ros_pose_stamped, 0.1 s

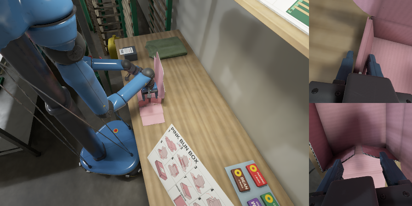R 396 -69 82, 3 2 -100, 98 -19 2, 77. L 451 151 43, 60 0 -80, -13 -99 -10, 30. Base. Camera 148 -725 970, 23 54 -81, 91 -41 -1
right_pose: {position: {x: 0.3957, y: -0.0693, z: 0.0824}, orientation: {x: -0.772, y: -0.635, z: -0.018, w: 0.000}}
right_gripper: {position: 0.0768}
left_pose: {position: {x: 0.4513, y: 0.1515, z: 0.0434}, orientation: {x: -0.945, y: 0.078, z: -0.315, w: 0.027}}
left_gripper: {position: 0.0305}
base: {forward: 0.0000, left: 0.0000, turn_left: 0.000}

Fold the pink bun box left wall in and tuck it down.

right_pose: {position: {x: 0.3931, y: -0.0714, z: 0.0704}, orientation: {x: -0.772, y: -0.635, z: -0.009, w: 0.001}}
right_gripper: {position: 0.0787}
left_pose: {position: {x: 0.4556, y: 0.1596, z: 0.0396}, orientation: {x: -0.944, y: 0.069, z: -0.319, w: 0.057}}
left_gripper: {position: 0.0339}
